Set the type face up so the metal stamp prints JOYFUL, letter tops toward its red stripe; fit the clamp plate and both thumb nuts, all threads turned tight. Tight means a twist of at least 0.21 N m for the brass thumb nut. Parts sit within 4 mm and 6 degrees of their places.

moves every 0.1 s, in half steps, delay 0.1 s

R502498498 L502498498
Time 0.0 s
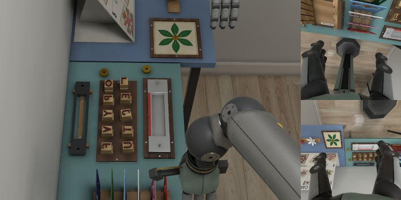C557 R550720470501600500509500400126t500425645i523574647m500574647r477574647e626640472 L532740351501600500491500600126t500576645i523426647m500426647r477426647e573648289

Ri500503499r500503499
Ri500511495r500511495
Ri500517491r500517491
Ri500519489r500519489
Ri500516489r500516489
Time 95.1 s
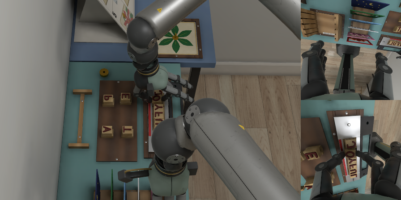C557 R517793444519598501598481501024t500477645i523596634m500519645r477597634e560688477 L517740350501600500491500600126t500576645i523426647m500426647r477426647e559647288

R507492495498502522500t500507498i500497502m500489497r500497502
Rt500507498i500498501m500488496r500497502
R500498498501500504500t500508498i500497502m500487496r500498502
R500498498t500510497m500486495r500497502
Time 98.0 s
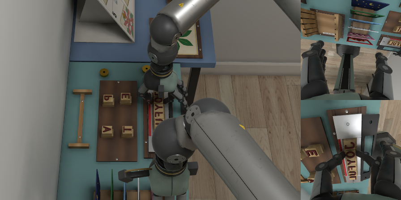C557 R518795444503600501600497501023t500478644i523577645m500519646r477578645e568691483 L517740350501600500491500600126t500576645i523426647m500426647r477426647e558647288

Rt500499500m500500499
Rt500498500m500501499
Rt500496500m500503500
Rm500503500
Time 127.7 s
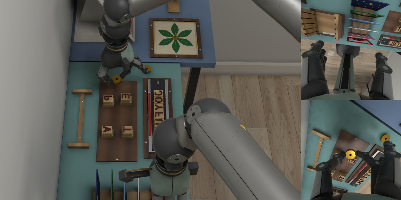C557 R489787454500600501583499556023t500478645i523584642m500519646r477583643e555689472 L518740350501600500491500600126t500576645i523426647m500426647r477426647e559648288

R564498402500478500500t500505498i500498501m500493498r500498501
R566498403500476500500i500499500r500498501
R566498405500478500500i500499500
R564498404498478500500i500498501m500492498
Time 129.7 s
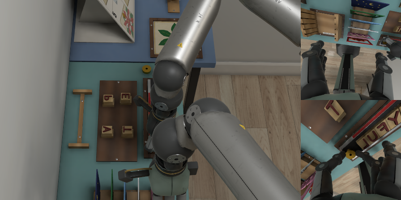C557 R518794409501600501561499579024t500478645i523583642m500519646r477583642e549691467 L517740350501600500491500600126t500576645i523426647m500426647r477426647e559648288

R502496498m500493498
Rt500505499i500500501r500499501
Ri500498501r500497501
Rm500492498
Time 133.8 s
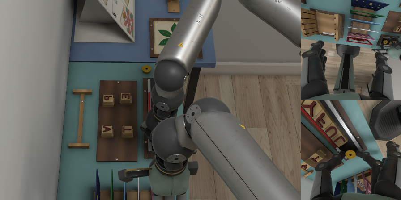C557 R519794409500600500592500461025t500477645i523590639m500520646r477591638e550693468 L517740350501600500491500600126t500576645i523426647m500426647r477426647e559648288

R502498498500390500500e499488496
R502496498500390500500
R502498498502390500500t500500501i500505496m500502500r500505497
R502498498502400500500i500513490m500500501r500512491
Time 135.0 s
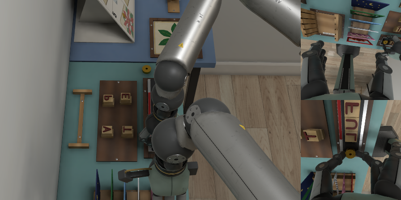C557 R519795409500600500600500502022t500479644i523597634m500518646r477594636e550691467 L517740350501600500491500600126t500576645i523426647m500426647r477426647e559648288

R502498500500612500500t500513495i500494505m500480492r500496503
R502496500500602500500t500508497i500497502m500487495r500498501e500506502
R502496498500572500500t500502499i500502498m500497499r500501499
R502496498500530500500t500499500i500505496m500501500r500503498
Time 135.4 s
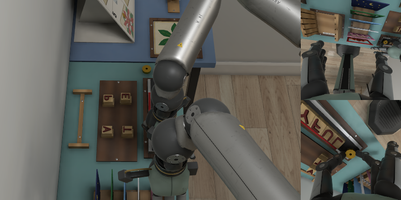C557 R519794409500600500573500432022t500479644i523592638m500518646r477589640e550693468 L517740350501600500491500600126t500576645i523426647m500426647r477426647e559648288

R502498498500464500500i500504497
R502498498500412500500t500499500
R502498498502392500500t500499500m500501500e497486495
R502498498502390500500t500498500m500502500
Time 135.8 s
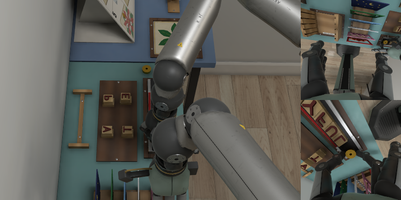C557 R519794409500600500592500461025t500477645i523596635m500520646r477593638e550693468 L517740350501600500491500600126t500576645i523426647m500426647r477426647e559648288

R502498498502390500500t500498500
R502498498500388500500e499488496
R502498498500388500500i500502499m500501500r500503498
R502496498502400500500t500502500i500506495m500498500r500510492
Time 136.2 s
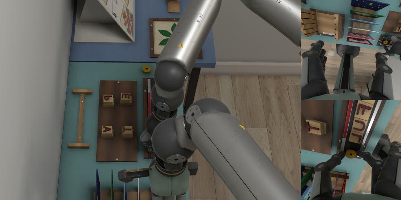C557 R518794409500600500590500543029t500475645i523596634m500522646r477593637e550690467 L517740350501600500491500600126t500576645i523426647m500426647r477426647e559648288

R502498498502428500500t500504500m500496500
R502498498500458500500
R502498498500482500500t500501500i500502498m500498499
Rt500505498i500499500m500489496r500500499
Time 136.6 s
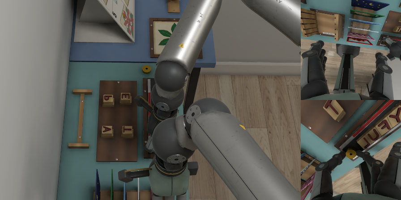C557 R519794409500600500561500579025t500478645i523601630m500520647r477601631e550689467 L517740350501600500491500600126t500576645i523426647m500426647r477426647e559648288

Rt500512496i500496503m500480492r500497503
Rt500516493i500494505m500474488r500494505
Rt500515494i500495504r500494505
Rt500516494i500496503m500475489r500494505
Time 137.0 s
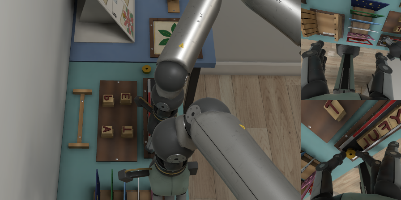C557 R519795409500600500561500580020t500480644i523594637m500518646r477596635e550689466 L517740350501600500491500600126t500576645i523426647m500426647r477426647e559648288

R501496496r500494504
Ri500497502
Rt500515495m500476490r500497502
Rt500514495i500498501r500495503
Ri500498501m500477490
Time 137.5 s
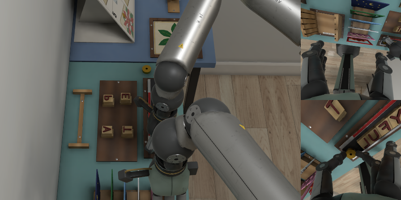C557 R518795409500600500561500579020t500480644i523590640m500518646r477589640e549689466 L517740350501600500491500600126t500576645i523426647m500426647r477426647e559648288

R502496498t500512495i500497501m500479491
R502496498500532500500t500512496i500496502m500479492r500498501e498498498
R502496498500578500500i500495502m500480492r500498501
R502496498500604502500t500511496i500494503r500498501
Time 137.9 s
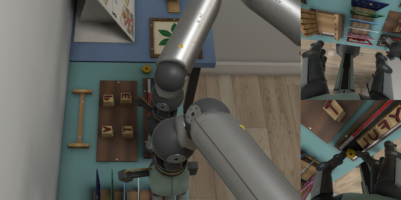C557 R518794409500600500568500574021t500480644i523586641m500518646r477585642e549689466 L517740350501600500491500600126t500576645i523426647m500426647r477426647e559648288

R502496498498610502500i500495503m500481493r500498501e500508500
R502496498498612500500t500511496i500495502r500498501
R502496498500610500500m500482493r500498501
R502496498500610500500t500510496m500483493
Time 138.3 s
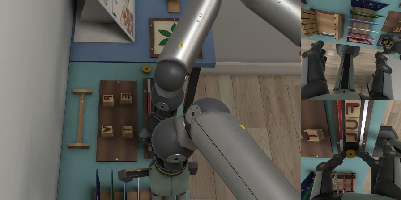C557 R518794408500600500600500502021t500480644i523580644m500518646r477583643e550691467 L517740350501600500491500600126t500576645i523426647m500426647r477426647e559648288

R502496498498608502500t500509497m500485495
R502496498500588502500t500504499m500493498e500506502
R502496498500556500500t500501500m500500501r500501500
R502498498500498500500t500499500m500501500
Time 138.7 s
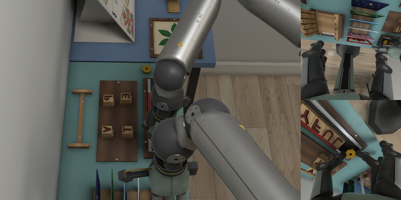C557 R518794409500600500573500432022t500479645i523577645m500518646r477582644e550693468 L517740350501600500491500600126t500576645i523426647m500426647r477426647e559648288

R502498498500432500500
R502498498502398500500t500499499m500501499e497490495
R502498498502390500500t500498499m500502499r500499500
R502498498502392500500m500502499e496486491
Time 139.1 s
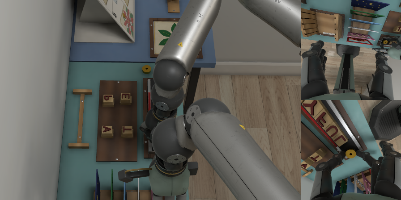C557 R518794409500600500592500461026t500477645i523577645m500521647r477583644e550692468 L517740350501600500491500600126t500576645i523426647m500426647r477426647e559648288

R502498500502390500500
R502498498500390500500t500499500i500510495r500509495
R502498498500390498500t500499501i500525484m500501501r500521485e496488491
R502498498502410500500t500502501m500497501
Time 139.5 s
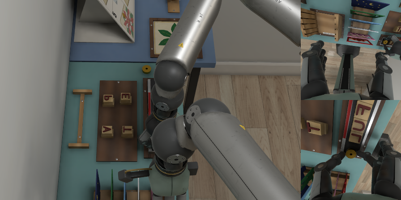C557 R518794409500600500591500542029t500476644i523579644m500522646r477584643e550690467 L517740350501600500491500600126t500576645i523426647m500426647r477426647e559648288

R502496498502442502500t500503501
R502498498500504500500t500504500m500496500
R502498498498568500500t500504499i500501499m500493498r500504496
R502498498498604500500t500510497i500497503m500484494r500501499e500510502
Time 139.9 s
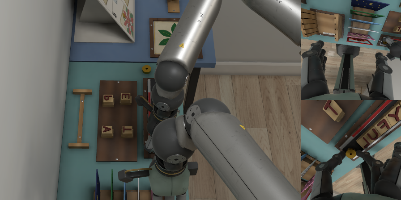C557 R518794409500600500568500573025t500478645i523602630m500521647r477599633e550689466 L517740350501600500491500600126t500576645i523426647m500426647r477426647e559648288

R502498498500608500500t500513495i500494505m500479491r500497502
R500498498500608500500i500494505m500481492r500495504
R500496498500612500500i500494505m500482493r500495504
R502496498500610502500i500493505r500497502e500508502
